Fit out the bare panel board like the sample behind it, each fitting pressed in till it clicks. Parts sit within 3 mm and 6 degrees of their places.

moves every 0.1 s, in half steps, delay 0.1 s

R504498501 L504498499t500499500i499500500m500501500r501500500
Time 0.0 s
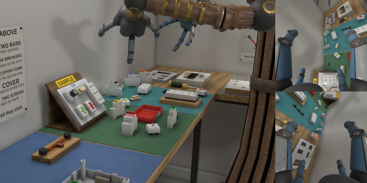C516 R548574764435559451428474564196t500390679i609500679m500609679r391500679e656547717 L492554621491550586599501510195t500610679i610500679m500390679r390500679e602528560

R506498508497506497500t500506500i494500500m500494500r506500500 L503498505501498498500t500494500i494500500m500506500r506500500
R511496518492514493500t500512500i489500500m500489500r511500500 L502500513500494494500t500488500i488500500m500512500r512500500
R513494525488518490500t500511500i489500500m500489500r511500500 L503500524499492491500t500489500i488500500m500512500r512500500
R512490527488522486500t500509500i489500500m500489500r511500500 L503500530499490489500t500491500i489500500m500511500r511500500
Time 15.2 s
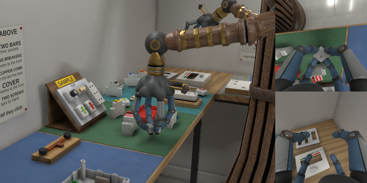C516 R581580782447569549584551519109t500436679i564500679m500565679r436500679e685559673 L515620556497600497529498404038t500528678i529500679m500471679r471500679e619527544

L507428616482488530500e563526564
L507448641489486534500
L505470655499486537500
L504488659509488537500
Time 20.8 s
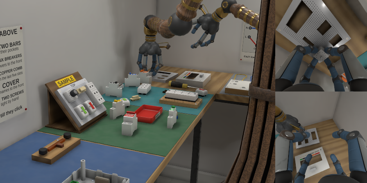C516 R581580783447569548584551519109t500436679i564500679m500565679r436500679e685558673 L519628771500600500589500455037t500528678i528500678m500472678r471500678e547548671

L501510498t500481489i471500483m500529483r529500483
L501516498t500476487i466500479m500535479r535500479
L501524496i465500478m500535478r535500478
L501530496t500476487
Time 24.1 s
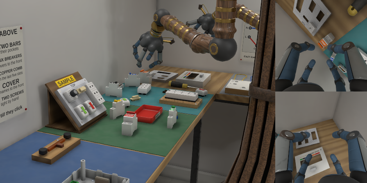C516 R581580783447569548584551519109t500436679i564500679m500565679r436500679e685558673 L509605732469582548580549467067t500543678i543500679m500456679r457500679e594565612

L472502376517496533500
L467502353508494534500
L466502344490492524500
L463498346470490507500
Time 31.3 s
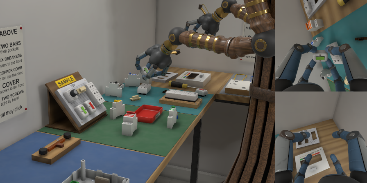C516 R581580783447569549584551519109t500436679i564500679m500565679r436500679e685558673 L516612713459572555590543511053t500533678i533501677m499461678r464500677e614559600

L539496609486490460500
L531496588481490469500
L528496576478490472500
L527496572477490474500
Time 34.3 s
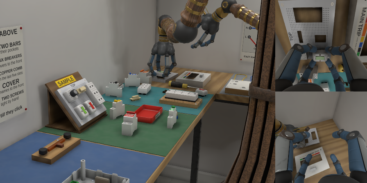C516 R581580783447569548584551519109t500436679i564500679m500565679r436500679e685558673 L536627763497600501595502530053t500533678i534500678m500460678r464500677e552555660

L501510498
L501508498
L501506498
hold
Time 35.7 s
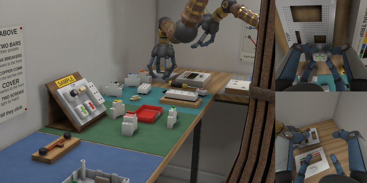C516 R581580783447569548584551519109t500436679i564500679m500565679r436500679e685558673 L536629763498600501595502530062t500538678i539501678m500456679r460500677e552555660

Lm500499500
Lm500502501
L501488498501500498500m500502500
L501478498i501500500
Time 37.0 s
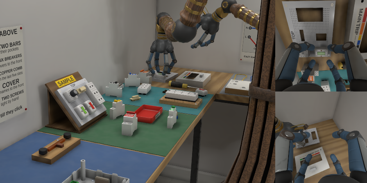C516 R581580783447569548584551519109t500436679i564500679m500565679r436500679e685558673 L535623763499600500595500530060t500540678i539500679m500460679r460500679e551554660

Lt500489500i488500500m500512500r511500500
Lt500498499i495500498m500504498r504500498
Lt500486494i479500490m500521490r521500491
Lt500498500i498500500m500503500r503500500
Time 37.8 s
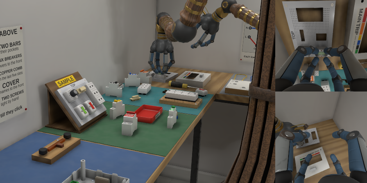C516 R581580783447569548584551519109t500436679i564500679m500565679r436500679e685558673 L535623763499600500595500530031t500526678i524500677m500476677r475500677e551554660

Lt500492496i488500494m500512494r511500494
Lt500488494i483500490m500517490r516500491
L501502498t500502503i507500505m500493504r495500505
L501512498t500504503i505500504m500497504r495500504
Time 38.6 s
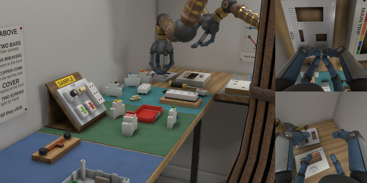C516 R581580782447569549584551519109t500436679i564500679m500565679r436500679e685558673 L535625763499600501595500530016t500520676i516500675m499484675r483500675e551554661

L501530498t500506503i509500504r491500504
L501516498t500507503m501491504
L501504496t500508503i511500504m501489504r490500504
L501494496r490500504
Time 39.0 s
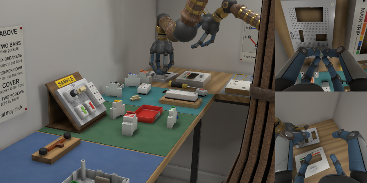C516 R581580783447569548584551519109t500436679i564500679m500565679r436500679e685558673 L535625764500600500595500530019t500520676i520500677m499482675r481500675e551554661

L501488496500500500500t500508502i508500502m500492502
Lt500505502r496500502
L501492496t500501501i502500501r499500501
Lm500500501
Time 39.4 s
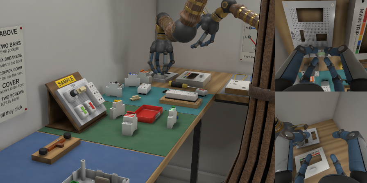C516 R581580783447569548584551519109t500436679i564500679m500565679r436500679e685558673 L535623764500600500595500530037t500529679i528500679m500472679r472500679e551554660

L501498498t500499499i499500500m500501500
L501494498m500501500
L501480498
L504462495504500501500
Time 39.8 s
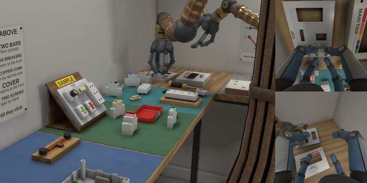C516 R581580783447569548584551519109t500436679i564500679m500565679r436500679e685558673 L535622763500600500595500530036t500528678i528500679m500472679r472500679e551554660

L509442486513500504500
L515440473521502507500t500505501i505500500m500495500r495500500e523528440
L523452461525506508500t500510501i510500500m500490500r490500500e543536419
L530466453529506509500t500515500i515500500m500485500r485500500e573538410
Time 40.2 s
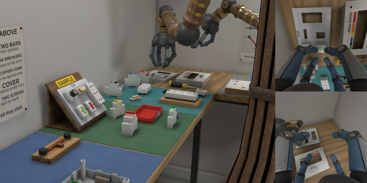C516 R581580783447569548584551519109t500436679i564500679m500565679r436500679e685558673 L537611760496599512596500529040t500530679i530500679m500470679r470500679e557560648

L533472450530506510500
L533482450528506511500
L532492452526506510500
L532498452527506509500e614504413
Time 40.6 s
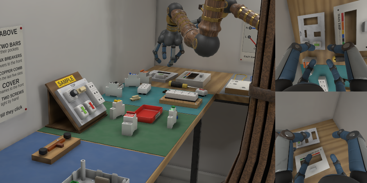C516 R581580783447569548584551519109t500436679i564500679m500565679r436500679e685558673 L543605750491594533597501524066t500543679i543500679m500457679r457500679e581566628

L533500450527504509500e607496408
L532502447526504510500e598488403
L533502441528506511500e597476399
L538502439529508509500
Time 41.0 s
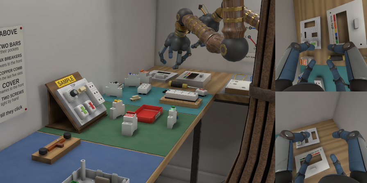C516 R581580783447569548584551519109t500436679i564500679m500565679r436500679e685558673 L550605740487585552598502520067t500544679i543500679m500457679r457500679e603563607

L541504437529508509500
L545504426525508508500
L555502413521510507500
L559500408503510503500
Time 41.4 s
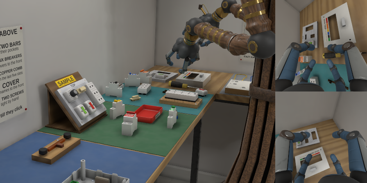C516 R581580783447569548584551519109t500436679i564500679m500565679r436500679e685558673 L559605725487572568599504514067t500544679i543500679m500457679r457500679e621552583

L557500413472510495500
L554502423448512492500e504502506
L548518434436510490500e480526538
L544536443432508491500
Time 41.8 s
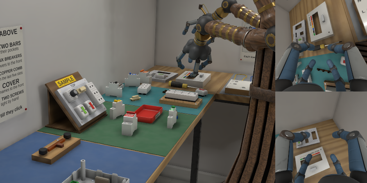C516 R581580782447569549584551519109t500436679i564500679m500565679r436500679e685559673 L572606706494586551600504505067t500544679i543500679m500457679r457500679e623550580

L535550450435508492500
L530560457443506494500
L522556469457504497500
L512546481471502499500
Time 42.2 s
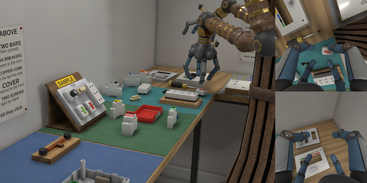C516 R581580783447569548584551519109t500436679i564500679m500565679r436500679e685559673 L580618695499599511600501499067t500544679i543500679m500457679r457500679e616557591

L506530489484502499500
L504516495
L501506498498500499500
hold
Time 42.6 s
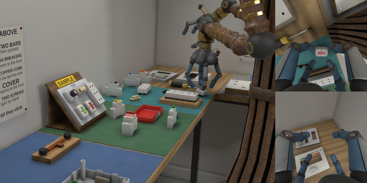C516 R581580783447569548584551519109t500436679i564500679m500565679r436500679e685559673 L581624692500600500600500498067t500544679i543500679m500457679r457500679e614558594

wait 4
L500500500
hold
hold
L501500498
L501502498
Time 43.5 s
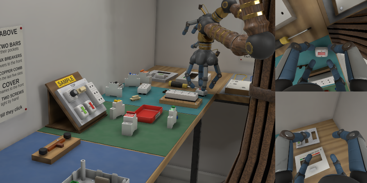C516 R581580783447569548584551519109t500436679i564500679m500565679r436500679e685559673 L581624693500600500600500498067t500544679i543500679m500457679r457500679e614558594

L501504496500498500500
L501508496
L499510496
L499510496
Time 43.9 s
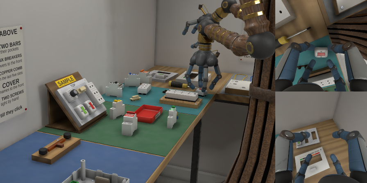C516 R581580783447569548584551519109t500436679i564500679m500565679r436500679e685559673 L581626692500600500600500499067t500544679i543500679m500457679r457500679e614558594

L501510496
L501510498
L501510498
L501510498
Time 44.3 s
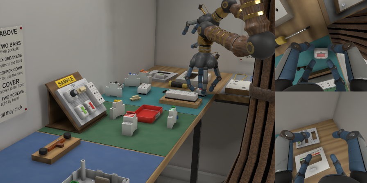C516 R581580783447569548584551519109t500436679i564500679m500565679r436500679e685559673 L580628692500600500600500499067t500544679i543500679m500457679r457500679e614558593

L503510499t500498500i498500500m500502500r502500499
L501510498i497500499m500504499r504500499
L501508498t500495498i492500497m500508497r509500497
L500506500t500499500i499500500m500501500r501500500
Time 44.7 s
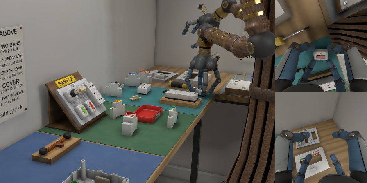C516 R581580783447569548584551519109t500436679i564500679m500565679r436500679e685559673 L581630692500600500600500499061t500541678i540500678m500460678r461500678e614558593

Lt500497499i495500499m500505499r504500499
Lt500494498i491500497m500509497r508500497
L501498498t500493497i489500496m500511496r510500496
Lt500493498i490500496m500510496r510500496
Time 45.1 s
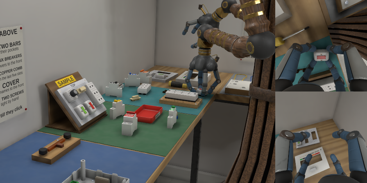C516 R581580783447569548584551519109t500436679i564500679m500565679r436500679e685559673 L580631692500600500600500499054t500538677i536500677m499464677r464500677e614558593

Lt500493498i489499496m501510496r510500496
hold
hold
R503502497506496500500
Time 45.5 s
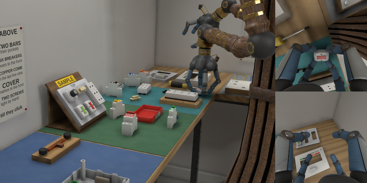C516 R581580783447569548584551519109t500436679i564500679m500565679r436500679e685559673 L580631692500600500600500499054t500538677i536500677m499464677r465500677e614558593

R508504496514490496500 L501498498
R514508494526476485500 L500482500504500501500
R521510494536460474500 L498464506510498501500
R525514493544450461500 L488440524529496501500
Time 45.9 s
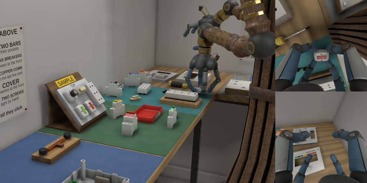C516 R583582782445566551583536543109t500436679i564500679m500565679r436500679e692556672 L580627692500600504600500499054t500538677i536500677m499465677r465499677e615557592

R528516492548446454500 L477424547550496501500m502510496r509502497
R526516491546448456500e561486526 L466420567564494504500
R523514493541452458500 L457424583572490506500
R523514493541452458500 L450428597571488508500
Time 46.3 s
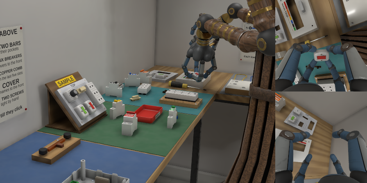C516 R589585781447567552562489577109t500436679i564500679m500565679r436500679e704554677 L574610708497589546600501505054t500538677i536500677m499465677r465499677e622552583

R527518494544448455500 L443432614560486509500
R525518495541450456500 L442446616540486506500t500493497i491499497m503509497r508503497
R518514495532462466500 L454470599510490501500e447544575
R511510497522472476500e535488530 L464488581487494496500e428548595
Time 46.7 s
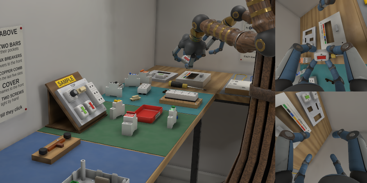C516 R595589779449567553523451584109t500436679i564500679m500565679r436500679e716550683 L562598732489573567599502514054t500538677i536500677m499465677r465499677e616557592

R511508497520474477500 L464494574479494493500e424542606
R510508495517478480500 L466500567477494493500
R510506495514482483500 L470508560477494495500
R508504496511486487500 L474514557475496494500
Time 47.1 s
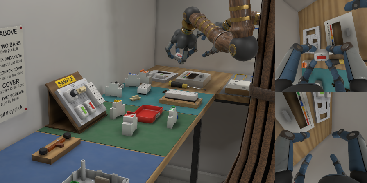C516 R597591779450568553500438579109t500436679i564500679m500565679r436500679e722547689 L555599747489584553598501519054t500538677i536500677m499465677r465500677e597565615

R506504496510486488500 L472516554475496492500
R506504496511486487500 L472518554475496492500
R506502496510488488500 L472528554473496491500i490499496m504509496r508503497
R506500496507490492500 L472538556470494490500e401478607
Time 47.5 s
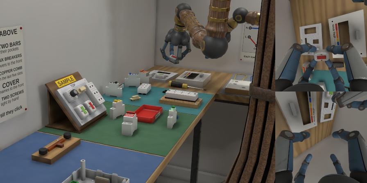C516 R598592779451569553486433573109t500436679i564500679m500565679r436500679e724546692 L549605759492594534597500522054t500538677i536500677m499465677r465500677e572564635

R506500496507492492500 L474544557470494490500e424468614
R506500496506494494500 L477548558470496490500e440460615
R503500497503496497500 L477552553471496491500
L479554546475496492500
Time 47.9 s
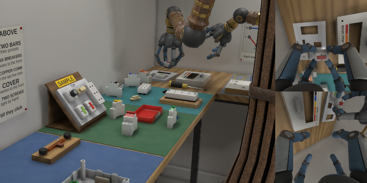C516 R599592779451569554480431570109t500436679i564500679m500565679r436500679e726546693 L544617771498599511596499527053t500538677i536500677m500465677r465500677e557556661

L482546530483496495500
L489536515491498495500
L495520503497500497500
L501508498
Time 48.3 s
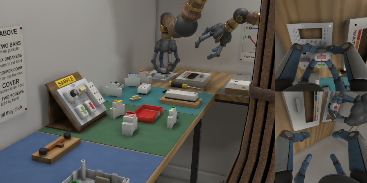C516 R599592779451569553480431570109t500436679i564500679m500565679r436500679e726546693 L541625776501600500596499528053t500538677i536500677m500465677r465500677e553549672

hold
R501498496 Lt500492497m504509497r508504497
hold
hold
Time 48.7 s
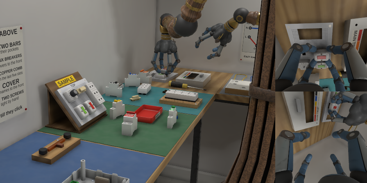C516 R599592779451569554480431570109t500436679i564500679m500565679r436500679e726546693 L542626776501600501596499528054t500538677i536500677m500465677r465500677e553549672

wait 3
R499498496
R498496493 L499498496
hold
hold
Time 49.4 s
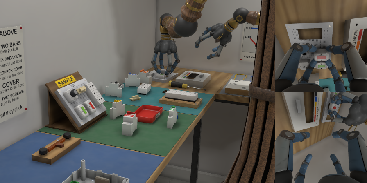C516 R599592778451569553480431570109t500436679i564500679m500565679r436500679e726546693 L541626776501600501596499528054t500538677i536500677m500465677r465500677e553550672

hold
Lm505509497r507505497
L499502502
L499506504500502500500
L497508501
L499508497
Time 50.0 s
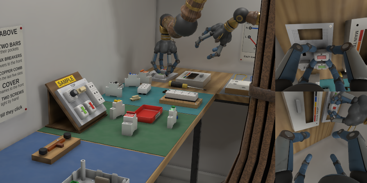C516 R599592778451569554480431570109t500436679i564500679m500565679r436500679e726546693 L541627777501600501596499527053t500538677i536501677m500465677r465500677e553549673

L501508498
L501508496
L501508496
hold
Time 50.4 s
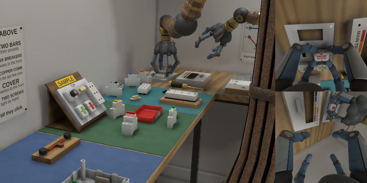C516 R599592778451569554480431570109t500436679i564500679m500565679r436500679e726546693 L541628777501600501596499527053t500538677i536500677m500465677r465500677e553549673

hold
hold
L502502494
hold
L502508494
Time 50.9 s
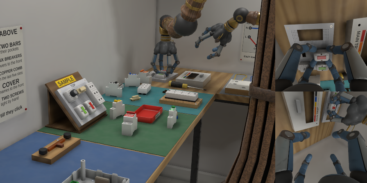C516 R599592778451569554480431570109t500436679i564500679m500565679r436500679e726546693 L541628777501600501596498527053t500538677i536500677m500465677r465500677e553549673

L502512494
L502516494
L502518494500502500500
hold
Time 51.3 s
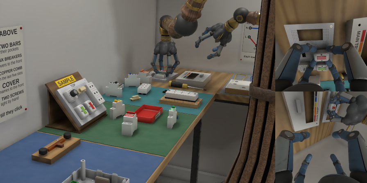C516 R599592778451569554480431570109t500436679i564500679m500565679r436500679e726546693 L541628777501600501596498527053t500537677i535500676m499465677r465500677e553549673

L501498496t500494498i491500497m501510496r510500496
hold
hold
hold
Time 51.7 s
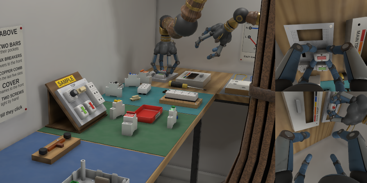C516 R599592778451569553480431570109t500436679i564500679m500565679r436500679e726546693 L541628777501600501596498527053t500538677i535501676m499465677r465499677e553549673

L499500496500498500500i491499497r509502497
hold
L501496496500500500500
L501490496
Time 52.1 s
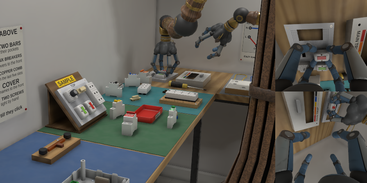C516 R599592778451569554480431570109t500436679i564500679m500565679r436500679e726546693 L541628777502600501596498527054t500538677i535501677m499465677r465499677e553549673

L501486496
hold
hold
hold
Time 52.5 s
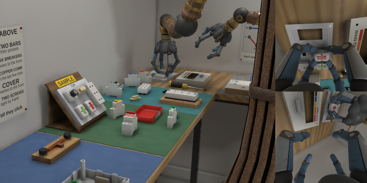C516 R599592778451569554480431570109t500436679i564500679m500565679r436500679e726546693 L541626776501600501596498527054t500538677i535501677m499465677r465499677e554549672

hold
L499500497i491498496m502509496r509503496
L499504497497502501500
L499506497
L501508498
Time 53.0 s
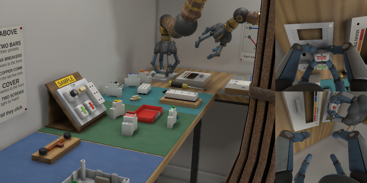C516 R599592778451569554480431570109t500436679i564500679m500565679r436500679e726546693 L541627776501600500596499526054t500538677i535501677m499465677r465500677e553549673

L501508498
L501508498
L499506497
hold
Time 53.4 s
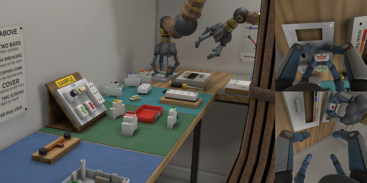C516 R599592778451569554480431570109t500436679i564500679m500565679r436500679e726546693 L541630776501600500596499526054t500538677i535501677m499465677r465500677e553549674

Lt500492497m503509497r508503497
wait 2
Lt500496498i495499498m502505498r504502498
Lt500501500i500501500m500501500r501500500
Li501500500m500499500r499500500
